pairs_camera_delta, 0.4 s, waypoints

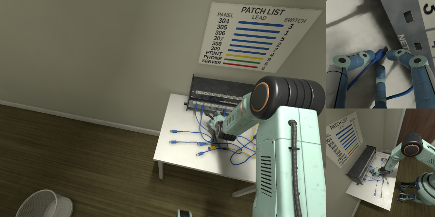R 327 64 888, 16 -18 97, 91 -34 -21, 25, tips 0 -20 147, 18 10 146, -18 11 146. Base. Camera 758, 0 -62 -78

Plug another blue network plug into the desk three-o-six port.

position x=+1 y=+1 z=+5 rotation rx=+0.0 ry=-0.1 rz=+0.0 thumb thumb_x=+0 thumb_y=+0 thumb_z=+0 index index_x=+0 index_y=+0 index_z=+0 middle middle_x=+0 middle_y=-1 middle_z=+1 | base forward=+0 left=+0 turn_left=+0.0
